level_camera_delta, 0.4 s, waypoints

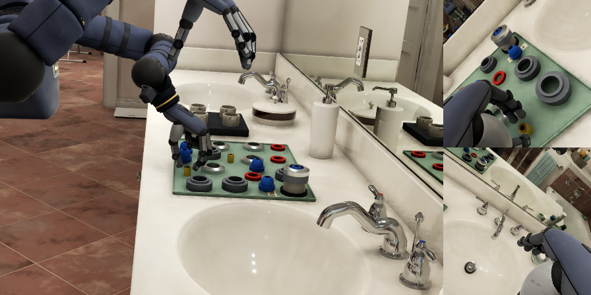R -7 162 1023, 0 100 0, 100 0 -1, 96, tips 15 -12 123, 21 106 124, 4 106 125, -13 107 122, -28 104 102. L -40 462 1369, 0 100 0, -100 0 7, 22, tips 15 -28 124, 23 -65 125, 7 -65 125, -10 -40 66, -21 -39 60. Base. Camera 497, 2 29 96, 100 -8 0

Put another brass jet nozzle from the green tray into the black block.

R500500501500499500500 L500508500500499500501t500500500i500500500m500500500r500499499l500500500 B500500500
